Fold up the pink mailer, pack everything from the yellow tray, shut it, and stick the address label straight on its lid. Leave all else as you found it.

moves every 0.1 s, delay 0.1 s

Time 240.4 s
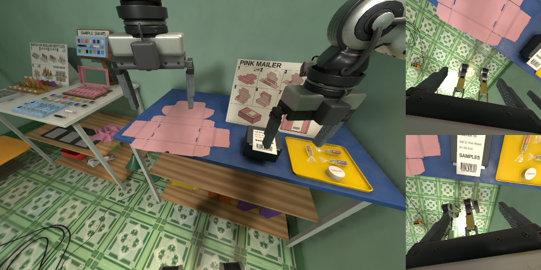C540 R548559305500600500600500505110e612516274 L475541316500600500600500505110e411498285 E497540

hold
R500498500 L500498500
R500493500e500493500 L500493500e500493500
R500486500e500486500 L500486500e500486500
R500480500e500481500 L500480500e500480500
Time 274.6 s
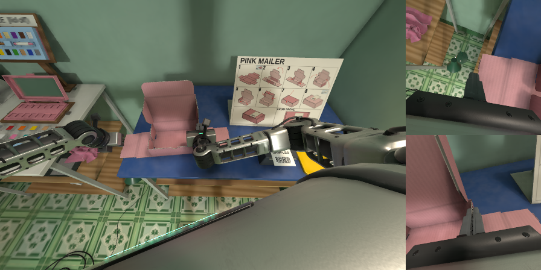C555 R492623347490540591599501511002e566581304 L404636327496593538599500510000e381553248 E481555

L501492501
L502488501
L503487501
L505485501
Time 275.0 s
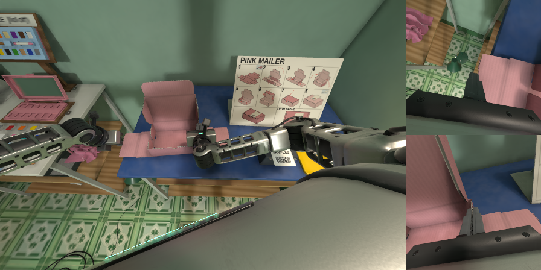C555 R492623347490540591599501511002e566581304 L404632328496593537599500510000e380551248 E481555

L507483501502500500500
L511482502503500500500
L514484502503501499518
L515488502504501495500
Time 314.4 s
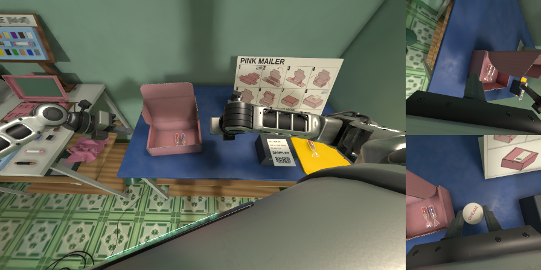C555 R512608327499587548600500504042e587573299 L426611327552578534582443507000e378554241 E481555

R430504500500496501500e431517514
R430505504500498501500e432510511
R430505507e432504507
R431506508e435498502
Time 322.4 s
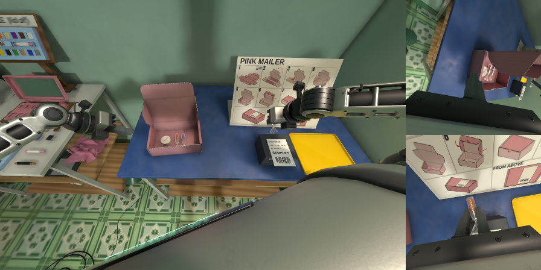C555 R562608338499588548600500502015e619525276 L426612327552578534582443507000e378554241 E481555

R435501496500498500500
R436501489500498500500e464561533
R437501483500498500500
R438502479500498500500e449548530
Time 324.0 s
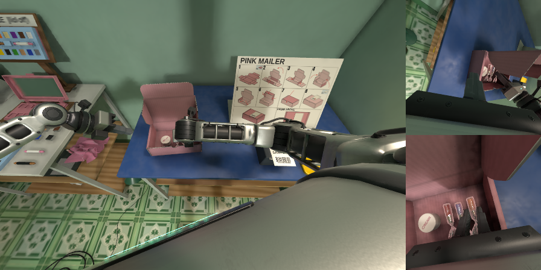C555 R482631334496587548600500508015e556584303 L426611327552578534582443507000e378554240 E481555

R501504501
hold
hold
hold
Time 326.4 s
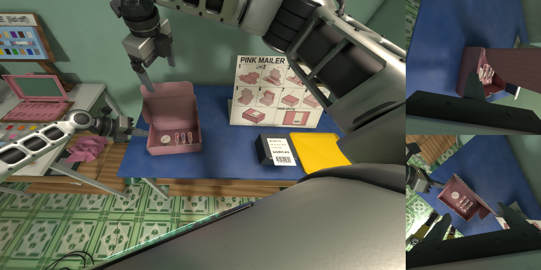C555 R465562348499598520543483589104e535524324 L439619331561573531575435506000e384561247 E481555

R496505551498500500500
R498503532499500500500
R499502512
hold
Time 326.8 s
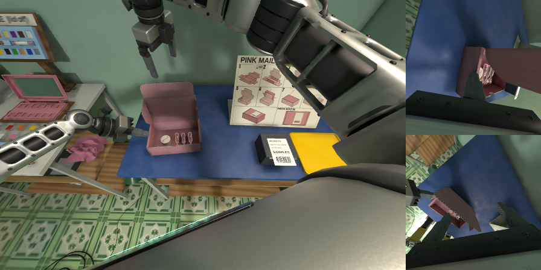C555 R464563362499599517543485589104e529524323 L439619331561573531575435506000e384561247 E481555

hold
hold
hold
R500501502
R499502502
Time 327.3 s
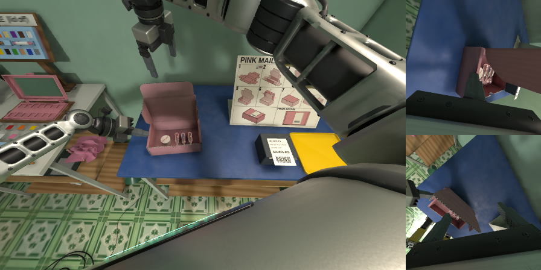C555 R464563362499598518543485589104e529524323 L439619331561573531575435506000e384561247 E481555

hold
hold
hold
R499509502500499500500
R499517503500498500500
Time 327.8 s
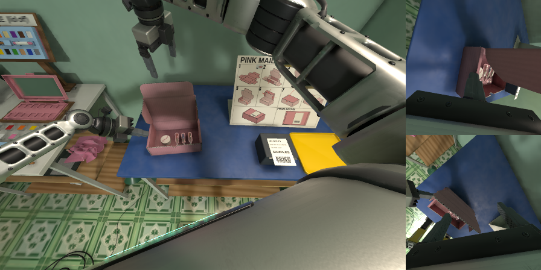C555 R464564362499598518543485589104e529524323 L439619331561573531575435506000e384561247 E481555

R500518503
R500512501
R500507494
R501504486e510501502
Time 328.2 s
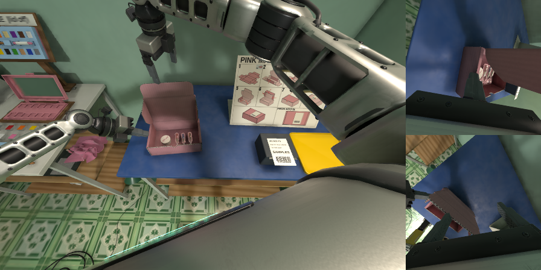C555 R464569363498598518541485590104e530527323 L439619331561573531575435506000e384561247 E481555

R502505480e511502503
R502508476e511504503
R502515477e510508503
R501523480e507511502
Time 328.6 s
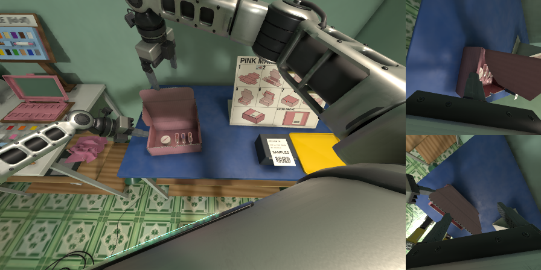C555 R465571355498598518541485590104e534529325 L438620331561573531576435506000e384562247 E481555

R501532485
R501539492
R500537497
R500530498501501499477
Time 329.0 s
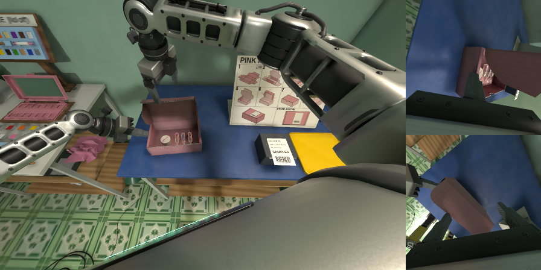C555 R465579347497599516541486590104e537533325 L439620331561573532575435506000e384561247 E481555

R500526496498500499500
R501523494495500499466
R502519493495500499500
R502516491496501499500
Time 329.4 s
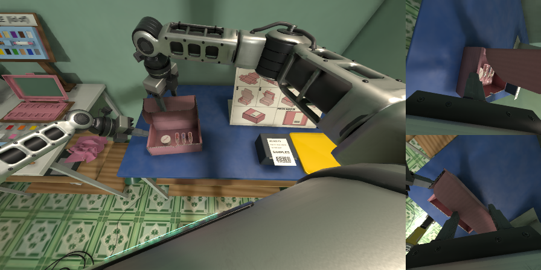C555 R465590345498599513541489591059e537539325 L439620331561573532575435506000e384561247 E481555

R502514485
R503514479501500499504
R503517476505500500500
R502519477508500500503
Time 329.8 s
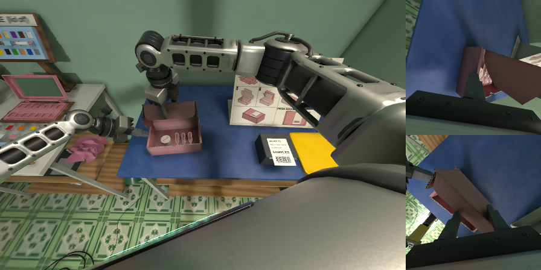C555 R466595338498599510541491591063e539542324 L438620331561573532576435506000e384561247 E481555

R502523478510500500500
R502525480510500501503e502508498
R501527485510501501500
R501527490509501501500
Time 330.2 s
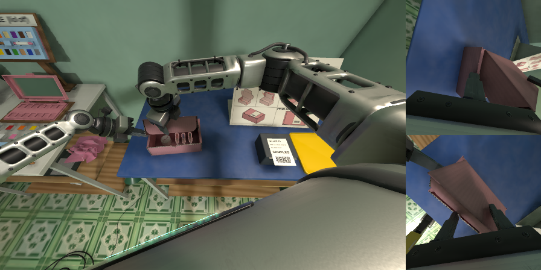C555 R467603329497597524541479589070e540546324 L439620331561573532576435506000e384561247 E481555

R501524492506500501500
R501519493502500501511
R501516491495501500500
R501516488489501499509
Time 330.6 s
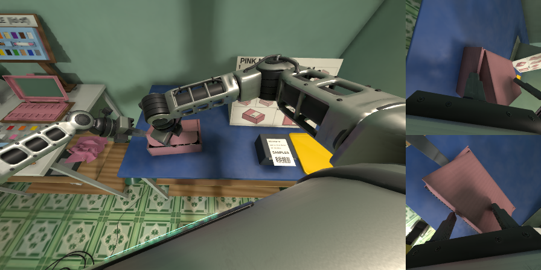C555 R468613325496594534541471586081e539551323 L438620331561573532575435506000e384562247 E481555

R501522486484500498500
R501522491485500499500
R500516495491501500500
R500510498
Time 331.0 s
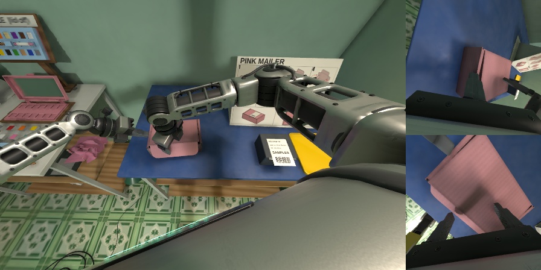C555 R468620320499598517541485590091e539555321 L438620331561573531575435506000e384562247 E481555

R500509498498500500500
hold
hold
R500492498
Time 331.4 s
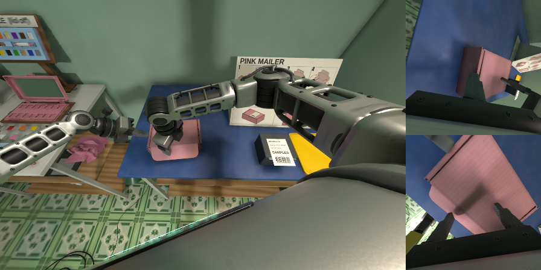C555 R468620320499599517541485590091e539556321 L438620331561573532576435506000e384562248 E481555

R500475498
R500463500
R500461501e502479506
R499461501e501477506
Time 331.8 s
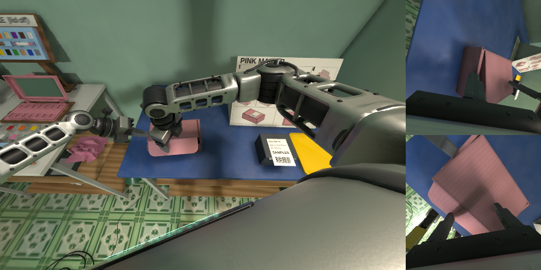C555 R468611319499599515541487590090e540552322 L438620331561573532575435506000e384562247 E481555

R499464501
R499478501
R500493501
hold
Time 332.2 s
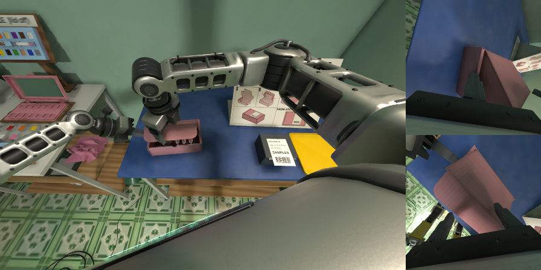C555 R468597320498599514541487590090e540544324 L439620331561573532575435506000e384562247 E481555

hold
R501503499503500500519
R502505498507500501500
R501511501
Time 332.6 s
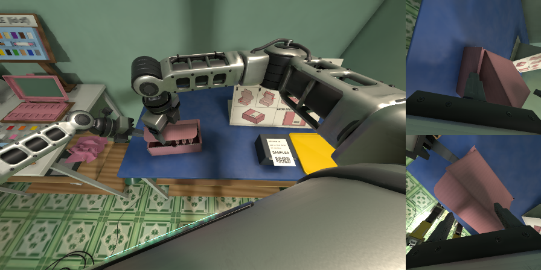C555 R468597319499599516541486590096e540544324 L439620331561573531575435506000e384562247 E481555

R500516505502500500500
R499513508
R498507509
R499506509
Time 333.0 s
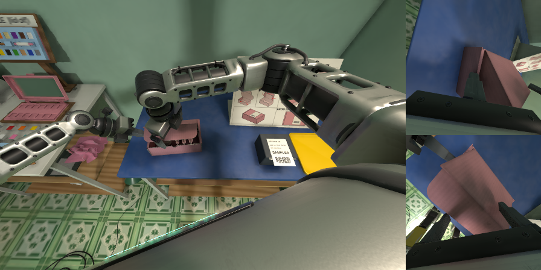C555 R468602321498598521541482589109e540546324 L439620331561573531575435506000e384562247 E481555

R500508507
R499510508
R499511510
R499511511
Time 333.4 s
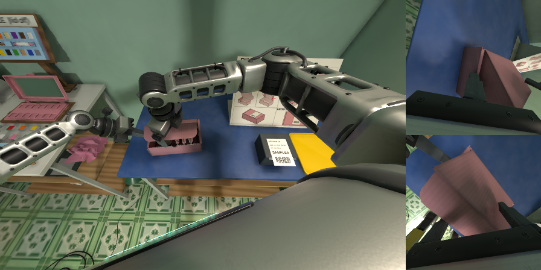C555 R468605324498598521541482589110e541548324 L438620331561573532575435506000e384562247 E481555

R499510513
R499510514
R499512514
R499512513
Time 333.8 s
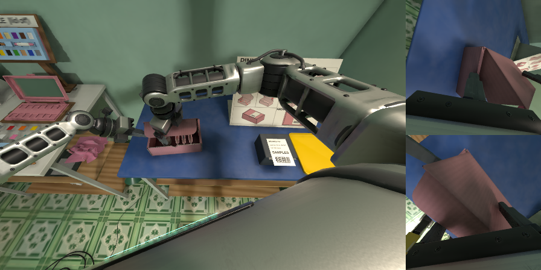C555 R468608329498597522540480589110e540549324 L438621331560573532576435506000e384562248 E481555

R499512512
R500509508
R500506503
hold
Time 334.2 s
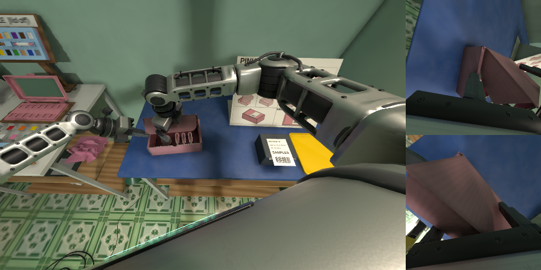C555 R467611333499597523540480589110e540550323 L438620331560573532576435506000e384562247 E481555

hold
R501491489
R502478477498501501490
R502469471499501501490e500487503
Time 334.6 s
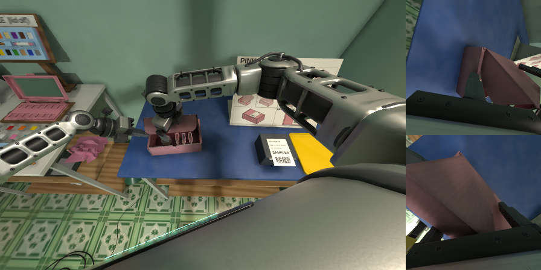C555 R468610331498598522541481589110e540549323 L439620331561573532575435506000e384562247 E481555

R502470470499500500492e498486503
R502475479
R501482489
R500490501
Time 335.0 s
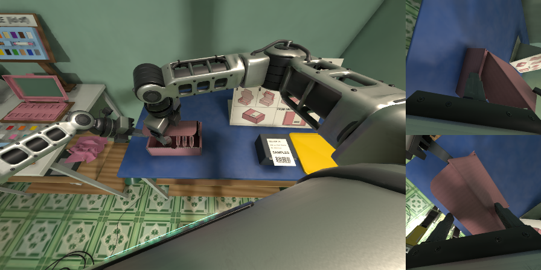C555 R469598320498598521541482589093e541544324 L439621331560573532576435506000e384562247 E481555

R499497507
R499500507
hold
hold
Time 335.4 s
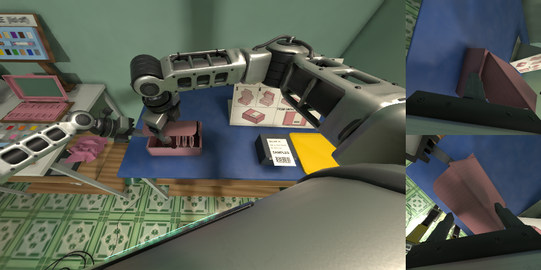C555 R468595321498598521541482589093e541543324 L439621331560573532576435506000e384562247 E481555

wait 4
R499500500
hold
hold
hold
R499494497500505500500 L501498499499505501500
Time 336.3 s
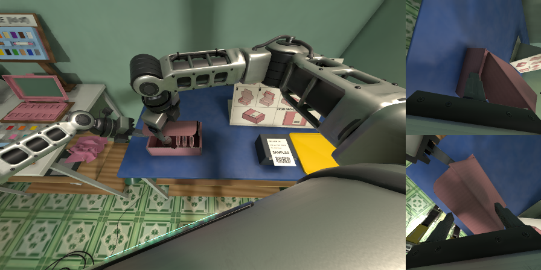C555 R468595321498598521541482589093e540543324 L439621331560573532576435506000e384562247 E481555

R498489495500510500500 L503493499499508501500
R498491501500508500500 L503494500500506501500
R499497509 L501500500
R500501510 L500506500
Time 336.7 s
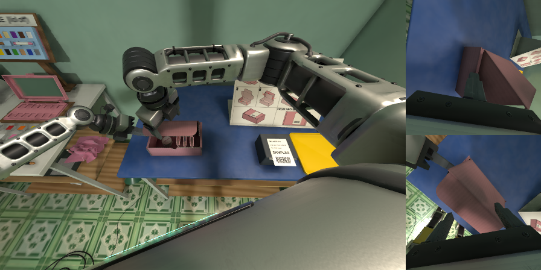C555 R468592321500598521550482585093e539542324 L440619331562574526577436501000e385561249 E481555

R500504505 L500509500
R500513498 L500507500
R500522495501500500497
R500525494504500500500
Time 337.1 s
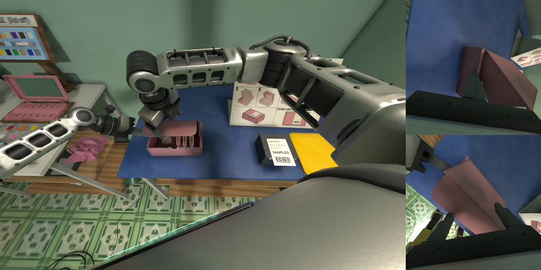C555 R467595322500598521550482585093e539543324 L440620331562573527576435500000e385562249 E481555

R500524495507500500496
R500521498508500500500
R500516503507500499494
R500510507505500499500
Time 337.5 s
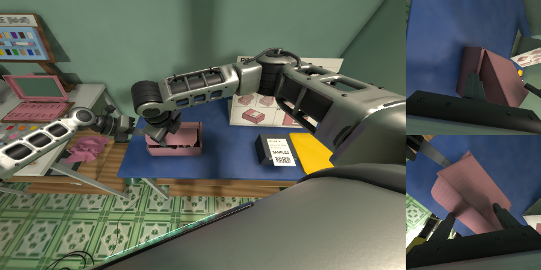C555 R467605321500595531550473583080e537548323 L440620331563573527576435500000e386562249 E481555

R500505509502500500493 L499507499
R500502510498500500500
R501501510496500500496e504497501
R501503509493500500500e504497501
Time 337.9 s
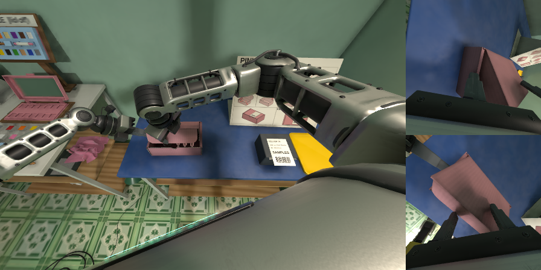C555 R467606324500595531549473583070e538548323 L440620331563573527576435500000e385562249 E481555

R500505508493500500500
R500509504498500500500
R500512499503501500500
R500513495504501500500
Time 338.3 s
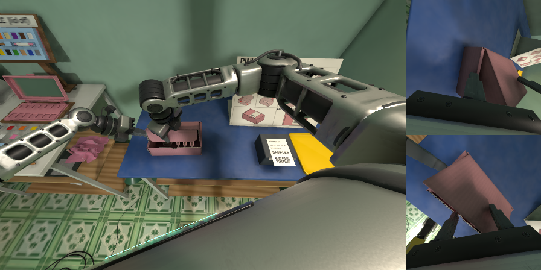C555 R468609325500597526549478584070e539549323 L440620331563573527576435500000e386562249 E481555

R500513494503500500497
R500511494499500500496
R499509495495501500490
R499505497495501501500
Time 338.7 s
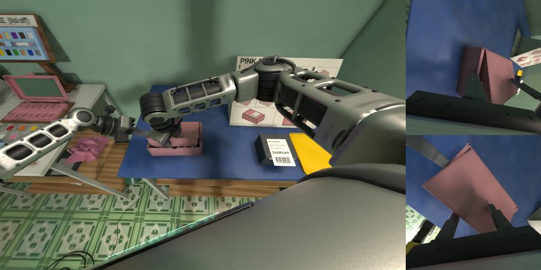C555 R468613323500596528549476584061e538551322 L440620331563573527576435500000e386562249 E481555

R499502499498500501508
R499501500
hold
hold
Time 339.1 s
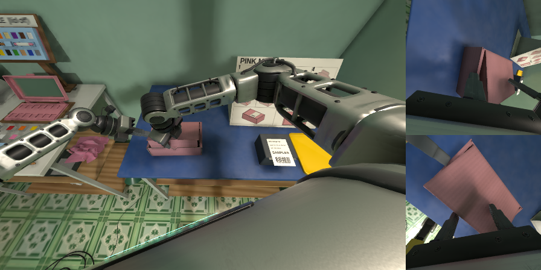C555 R468614322500597525549478585070e538552322 L440620331562573527576435500000e386562249 E481555

hold
R499503499494501500500
R499506495488501500500
R500509489486501501500
R500510485488500501500
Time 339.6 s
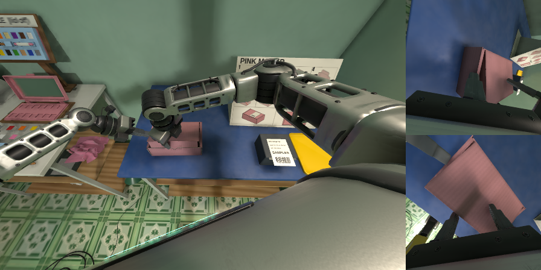C555 R468615321500599517549485586069e538553322 L440620331563573527576435500000e386562249 E481555

R500511489492500500500
R500511496
R500510499
R500508500
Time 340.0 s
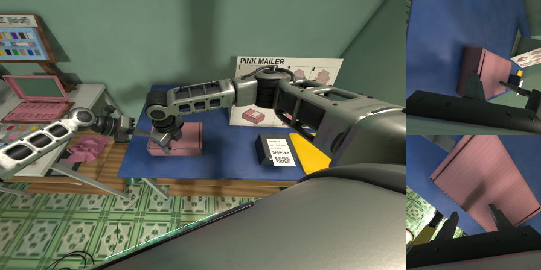C555 R468619317500600505549495587069e539556321 L440621331563573527576435500000e386562249 E481555

hold
hold
R509487507508497501521 L489487494501498501500
R521473515518493501500e522477510 L478469489502496502500
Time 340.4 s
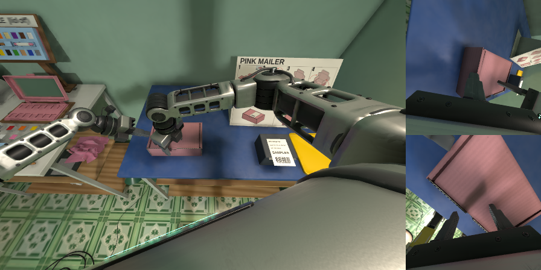C555 R468621317500600506549495587069e539557321 L440621331562573527576435500000e386562249 E481555

R536473527524488503500 L468463481500493504500
R548485536525483503500 L463474471496492506500
R554491541526480502500 L461482466494491507500
R553491540526479502500 L460484465494491508500
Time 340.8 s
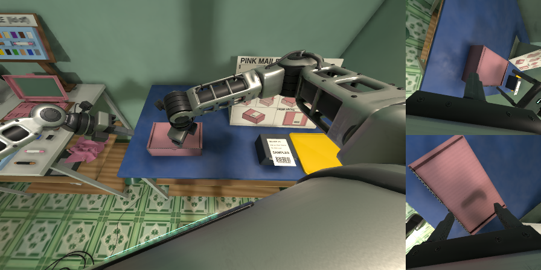C555 R482611327493593536535469588090e555548323 L427608323555577532579440508000e376553237 E481555

R552490538526479503500 L459485465493491508500e487476464
R552489535526480503493 L460485465493491507500e490475465
R554489524527480503500 L461485465493491507500
R554489509526480503487 L463486467493491507500
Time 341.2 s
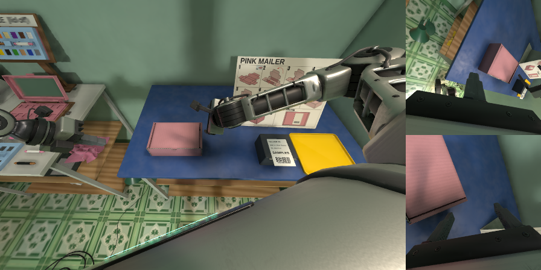C555 R504607344474573563511437577083e587543314 L410602308542585531583450524000e371543221 E481555

R548490489522483502500 L476490479
R541492473519486502500 L491497492498498501500
R535493462516488502486
R532494455513490501500
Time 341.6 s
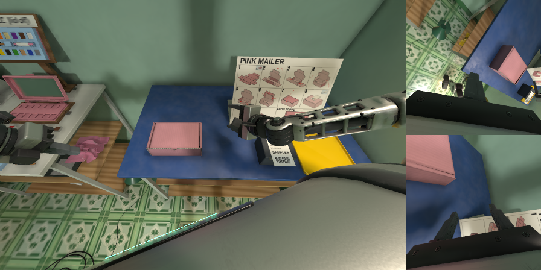C555 R525603341454548574497415553070e611539290 L400597298534590529584457534000e370538212 E481555

R530495451512491501486 L500500500
R529495451512491501500
R526496453512491502492
R519503463510492502500
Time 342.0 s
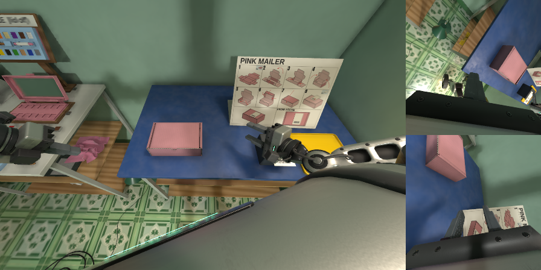C555 R538601320443534575491407536042e620531272 L400598298534590529584457535000e370539212 E481555

R510509475508494502500
R504508489505496501500
hold
hold
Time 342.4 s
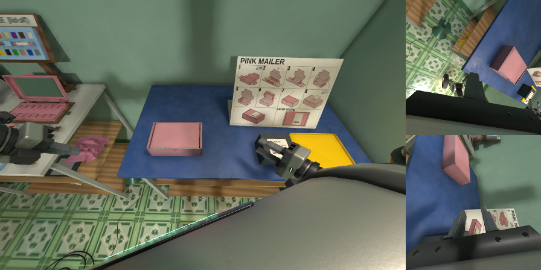C555 R544603308435524572491403524034e620530271 L400598298534590529584457535000e370539212 E481555

hold
hold
B500500499
B500500490
B500500475
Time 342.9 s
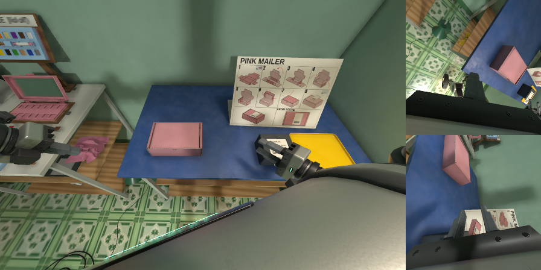C555 R544603309435524572491403524034e620530271 L400598298534590529584457535000e370539212 E481555

L501500501 B500500458
R501500499 B500500444
L501500501 B500500436
B500500432
